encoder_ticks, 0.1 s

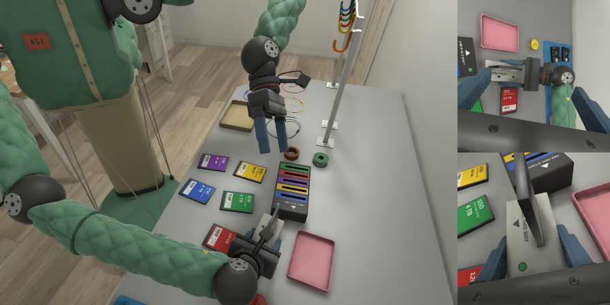R joints 54 -13 -63 50 -83 82 -85, 696 426 25, -58 58 -57, 71 71 0, 60. L joints 8 103 -24 137 -138 38 -61, 617 466 269, 73 -9 -67, 47 -65 60, 110. Torso joints 704. Camera 997 255 669, -69 19 -70, 30 95 -3
2659,1905,1326,2622,1100,2980,1080,60,2142,3221,1781,3601,483,2479,1350,110,704

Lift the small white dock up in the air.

2661,1906,1327,2627,1101,2982,1085,50,2139,3217,1783,3601,478,2481,1345,110,704
